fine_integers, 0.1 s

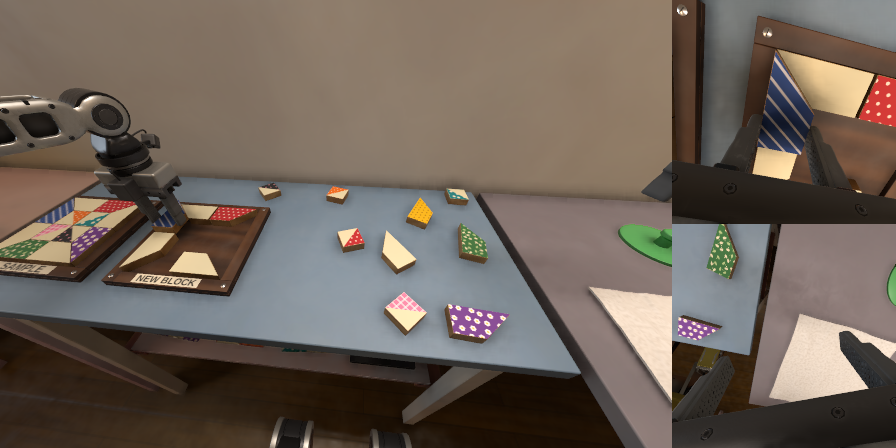R 390 -380 223, 0 0 -100, 44 -90 0, 110. L 447 401 46, 1 0 -100, 0 -100 0, 45. Base. Head 6 42. Camera 123 8 358, 73 7 -67, 10 -100 0
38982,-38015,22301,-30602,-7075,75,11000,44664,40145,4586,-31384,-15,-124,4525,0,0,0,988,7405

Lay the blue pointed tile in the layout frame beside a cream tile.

38967,-38028,22321,-30602,-7075,73,11000,44584,39937,3786,-31392,-12,-130,3532,-20,0,0,988,7405
